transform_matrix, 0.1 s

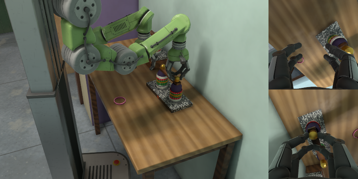R 461 42 946, 0 0 -100, -100 -8 0, 17, tips 19 -16 146, 18 17 145, -18 5 141, -18 -5 141. L 320 167 940, 0 0 -100, 95 -30 0, 65, tips 18 41 146, 18 -40 146, -18 -41 147, -18 40 147. Base. Camera 202 -999 1617, 5 82 -58, 100 -7 -2
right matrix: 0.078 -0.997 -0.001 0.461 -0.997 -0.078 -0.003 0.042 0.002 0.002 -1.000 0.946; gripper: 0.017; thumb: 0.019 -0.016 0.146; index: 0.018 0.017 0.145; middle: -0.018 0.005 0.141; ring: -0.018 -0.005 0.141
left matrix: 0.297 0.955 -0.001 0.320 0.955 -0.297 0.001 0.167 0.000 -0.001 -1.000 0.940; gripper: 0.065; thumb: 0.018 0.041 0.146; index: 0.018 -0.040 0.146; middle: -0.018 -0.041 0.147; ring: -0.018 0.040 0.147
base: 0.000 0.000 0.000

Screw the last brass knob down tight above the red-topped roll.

right matrix: -0.391 -0.920 0.005 0.469 -0.920 0.391 -0.005 0.041 0.003 -0.006 -1.000 0.947; gripper: 0.003; thumb: 0.019 0.012 0.131; index: 0.017 -0.021 0.123; middle: -0.018 -0.020 0.125; ring: -0.018 0.020 0.125
left matrix: 0.297 0.955 -0.001 0.320 0.955 -0.297 0.001 0.167 0.001 -0.001 -1.000 0.940; gripper: 0.066; index: 0.018 -0.041 0.146; middle: -0.018 -0.040 0.147; ring: -0.018 0.040 0.146
